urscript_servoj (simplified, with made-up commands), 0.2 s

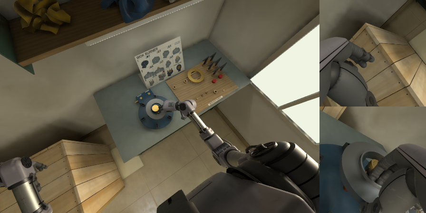R joints -6 11 96 55 -55 -67, 441 -212 105, 25 16 -95, 59 76 29, 30, tips 15 23 124, 22 67 125, 5 67 126, -12 43 55, -28 40 51. L joints 12 37 99 23 -105 0, 410 524 292, -54 21 -81, -84 -13 52, 96, tips 15 12 123, 26 -105 124, 5 -106 125, -16 -106 122, -40 -102 103. Torso joints 786. Base. Camera 208 -29 943, 31 -19 -93, -53 -85 0
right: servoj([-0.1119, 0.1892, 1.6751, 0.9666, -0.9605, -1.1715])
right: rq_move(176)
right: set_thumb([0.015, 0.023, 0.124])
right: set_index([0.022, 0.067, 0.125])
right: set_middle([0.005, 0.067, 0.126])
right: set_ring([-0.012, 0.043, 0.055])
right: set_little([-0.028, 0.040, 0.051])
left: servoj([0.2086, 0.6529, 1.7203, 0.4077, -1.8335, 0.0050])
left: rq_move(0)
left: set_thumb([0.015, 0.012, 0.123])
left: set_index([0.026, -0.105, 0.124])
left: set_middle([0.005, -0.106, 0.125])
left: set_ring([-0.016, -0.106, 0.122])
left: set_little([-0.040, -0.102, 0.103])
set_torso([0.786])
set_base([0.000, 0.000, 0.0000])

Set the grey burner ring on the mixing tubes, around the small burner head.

right: servoj([-0.1207, 0.1733, 1.6839, 0.9354, -0.9397, -1.1436])
right: rq_move(216)
right: set_thumb([0.017, 0.035, 0.122])
right: set_index([0.022, 0.061, 0.124])
right: set_middle([0.005, 0.063, 0.125])
right: set_little([-0.027, 0.040, 0.050])
